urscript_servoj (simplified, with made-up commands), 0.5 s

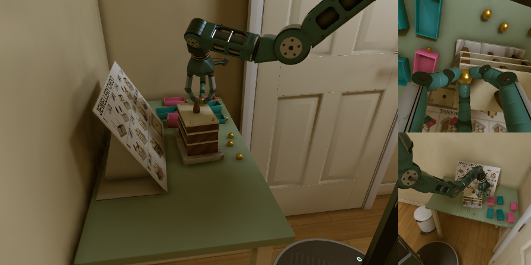R joints -1 37 64 -38 -90 -107, 593 -55 950, 0 0 -100, -25 97 1, 15, tips 0 -15 152, 14 8 151, -13 8 151. Torso joints 787. Base. Camera 255 797 1331, 33 -81 -49, -93 -37 -1
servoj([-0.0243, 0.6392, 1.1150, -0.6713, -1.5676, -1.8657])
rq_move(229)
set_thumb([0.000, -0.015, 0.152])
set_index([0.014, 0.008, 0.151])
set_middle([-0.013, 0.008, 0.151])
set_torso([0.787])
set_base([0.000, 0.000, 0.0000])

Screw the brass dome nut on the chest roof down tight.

servoj([-0.0165, 0.8734, 0.6516, -0.6297, -1.8350, -1.1602])
rq_move(255)
set_thumb([0.000, 0.002, 0.142])
set_index([-0.008, -0.004, 0.137])
set_middle([0.009, -0.003, 0.137])
set_base([0.000, 0.000, -0.0003])
